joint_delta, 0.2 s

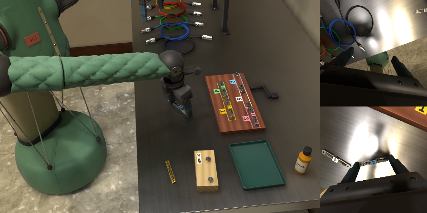R joints 112 26 -115 89 -67 66 -15, 870 -36 15, 6 16 -98, 93 -36 0, 83. L joints 121 55 -96 121 115 -97 67, 600 229 196, 0 0 -100, 0 -100 0, 110. Torso joints 471. Camera 1335 -841 882, -42 60 -68, 85 52 -6

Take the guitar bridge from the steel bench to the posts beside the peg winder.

R511499502498510510497490
